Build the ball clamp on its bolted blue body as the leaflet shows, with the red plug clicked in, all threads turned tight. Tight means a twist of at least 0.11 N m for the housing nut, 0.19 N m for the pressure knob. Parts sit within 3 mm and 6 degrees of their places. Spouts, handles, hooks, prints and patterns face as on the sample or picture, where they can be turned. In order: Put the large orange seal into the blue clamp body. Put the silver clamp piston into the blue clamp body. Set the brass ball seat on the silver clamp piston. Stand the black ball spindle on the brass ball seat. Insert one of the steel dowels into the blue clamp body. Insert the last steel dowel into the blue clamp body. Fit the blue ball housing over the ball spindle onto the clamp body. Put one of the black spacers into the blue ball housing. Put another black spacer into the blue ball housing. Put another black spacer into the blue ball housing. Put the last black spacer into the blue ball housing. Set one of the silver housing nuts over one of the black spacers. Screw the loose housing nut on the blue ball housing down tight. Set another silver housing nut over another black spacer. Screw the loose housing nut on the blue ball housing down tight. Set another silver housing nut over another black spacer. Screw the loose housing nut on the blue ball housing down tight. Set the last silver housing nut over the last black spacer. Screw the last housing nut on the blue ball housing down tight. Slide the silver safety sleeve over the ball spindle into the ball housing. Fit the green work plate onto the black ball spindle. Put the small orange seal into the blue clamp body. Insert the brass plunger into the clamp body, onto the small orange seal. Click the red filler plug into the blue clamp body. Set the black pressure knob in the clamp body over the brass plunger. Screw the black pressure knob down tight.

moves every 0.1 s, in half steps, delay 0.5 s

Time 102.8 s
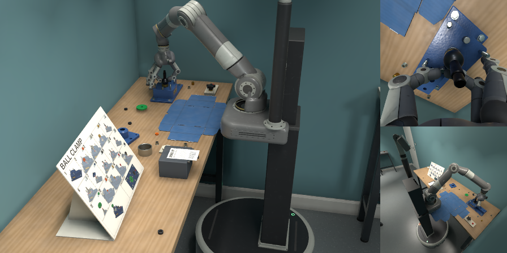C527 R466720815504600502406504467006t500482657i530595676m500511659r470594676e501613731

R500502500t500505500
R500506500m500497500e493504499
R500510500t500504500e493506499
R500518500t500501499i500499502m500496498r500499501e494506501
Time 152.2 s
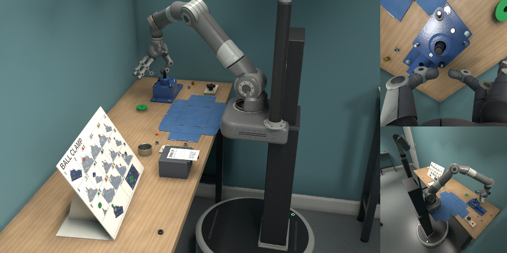C527 R456708815500600500412500452019t500477658i530624658m500520660r470624658e505611734

R458510405500470500500
R459510402500470500500
R464510402500468500500
R471512403498466501500e509488463
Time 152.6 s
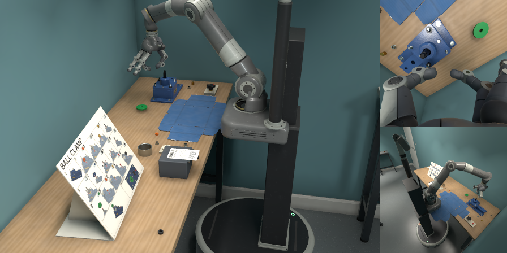C527 R450699800500600500421500438028t500473658i530624657m500525660r470625657e508605726

R481512401497466499500
R491512400499466498500
R499512403500464500500
R509512405498464501500
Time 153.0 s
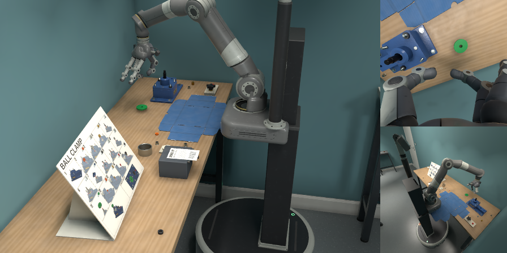C527 R441701779500600501438501422029t500473658i530624657m500525660r470625657e511601718

R518512406498464501500
R526512409500464500500
R532512412500466500500
R540512415499466498500
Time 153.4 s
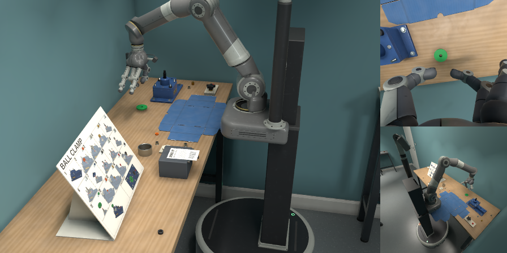C527 R437704758500600500461500408029t500473658i530624657m500525660r470625657e514598710

R548512418499464498500
R554512418497464499500
R557512419498464501500
R558512420500464500500
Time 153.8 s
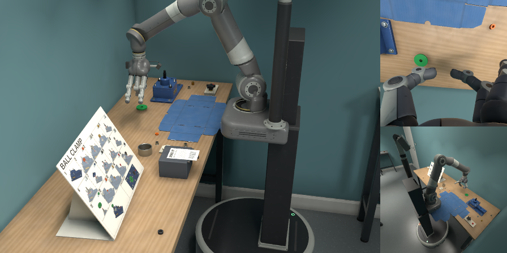C527 R442707737500600501487500401029t500473658i530624657m500525660r470625657e522593704

R558512420499466498500
R557512419499466498500
R558514420499464498500
R560514420499464498500
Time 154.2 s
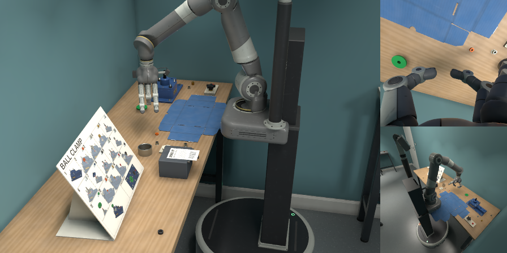C527 R453709719500600500515500401029t500473658i530624657m500525660r470625657e533589701

R557512419499464498500
R559512418497464499500
R558512420497466499500
R558512420500466500500
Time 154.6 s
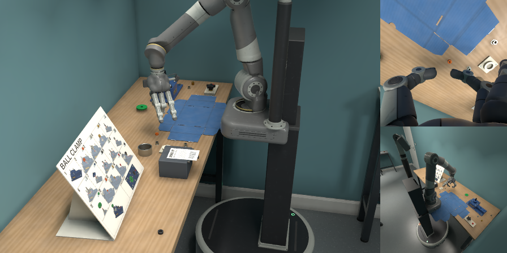C527 R465712701500600501541501409029t500473658i530624657m500525660r470625657e545586700

R557512419500464500500
R560512420497464499500
R560512420497464499500
R558512420499464498500
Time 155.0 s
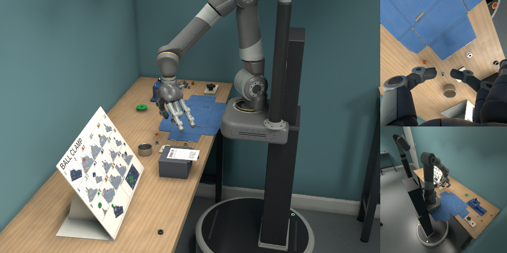C527 R478715683500600500565500424029t500473658i530624657m500525660r470625657e553584700

R558512420499466498500
R554514427497468499500
R546514437497472499500
R527518459499482498500
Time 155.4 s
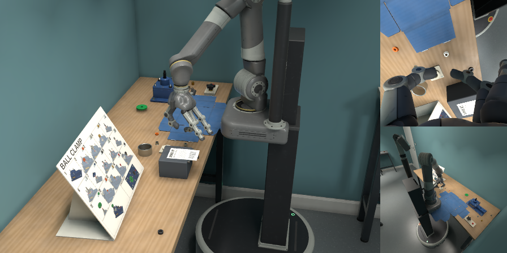C527 R491718665499600500583501444029t500473658i530624657m500525660r470625657e558584699

R510522480499492498500
R504516494
hold
R500500500498500501500
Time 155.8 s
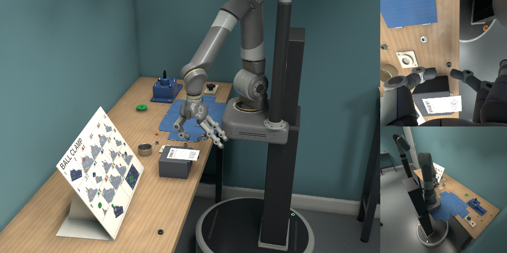C527 R504721649499600500594501467029t500473658i530624657m500525660r470625657e558584696

hold
hold
hold
R498518501
